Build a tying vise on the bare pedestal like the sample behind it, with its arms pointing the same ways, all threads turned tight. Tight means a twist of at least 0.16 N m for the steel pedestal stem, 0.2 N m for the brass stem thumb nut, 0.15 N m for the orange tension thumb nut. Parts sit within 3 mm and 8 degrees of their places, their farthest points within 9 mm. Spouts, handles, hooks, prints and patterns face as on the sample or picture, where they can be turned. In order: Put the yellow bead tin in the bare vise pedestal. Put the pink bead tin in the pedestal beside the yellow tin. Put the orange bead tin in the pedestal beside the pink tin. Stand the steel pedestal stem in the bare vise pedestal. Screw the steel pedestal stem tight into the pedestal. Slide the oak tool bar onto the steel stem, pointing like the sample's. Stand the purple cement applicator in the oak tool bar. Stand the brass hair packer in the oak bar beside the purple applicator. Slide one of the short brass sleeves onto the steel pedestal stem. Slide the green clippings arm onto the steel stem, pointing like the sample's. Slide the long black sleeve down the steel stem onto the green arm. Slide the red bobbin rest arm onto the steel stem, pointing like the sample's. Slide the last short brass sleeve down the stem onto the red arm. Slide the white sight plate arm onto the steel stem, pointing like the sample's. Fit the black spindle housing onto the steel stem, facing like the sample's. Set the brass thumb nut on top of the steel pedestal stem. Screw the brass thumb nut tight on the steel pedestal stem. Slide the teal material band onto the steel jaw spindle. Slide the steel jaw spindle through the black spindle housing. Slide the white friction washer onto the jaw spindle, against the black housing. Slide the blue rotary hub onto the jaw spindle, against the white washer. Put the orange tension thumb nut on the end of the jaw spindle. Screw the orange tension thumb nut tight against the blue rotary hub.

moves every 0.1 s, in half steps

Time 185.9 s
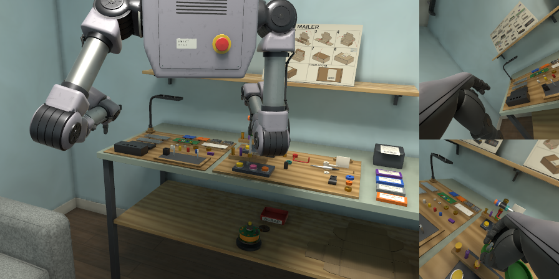C517 R543597616476597505521501598016t515531624i522562625m505563626r488543555l472540550e546573512 L403578582494586550510550414096t515512623i526395624m505394625r484394622l460398603e410550457

R500566500
R500564500
R500556500
R502546500
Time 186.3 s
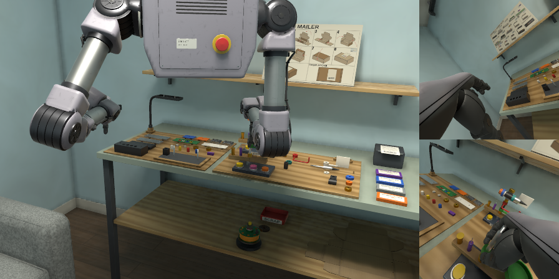C517 R543611616476597505521501598016t515531624i522562625m505563626r488543555l472540550e546572509 L403578582494586550510550414096t515512623i526395624m505394625r484394622l460398603e410550457

R502532500
R500522500
R500510500
hold
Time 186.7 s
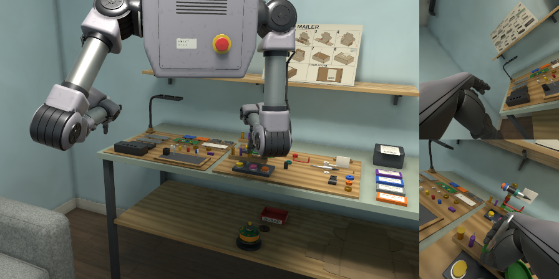C517 R543616616476597505521500598016t515531624i522562625m505563626r488543555l472540550e546572508 L403578582494586550510550414096t515512623i526395624m505394625r484394622l460398603e410550457

hold
hold
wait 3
R500502500t500507498i500497499m500496498
R500504500t500499500i500499500m500499500
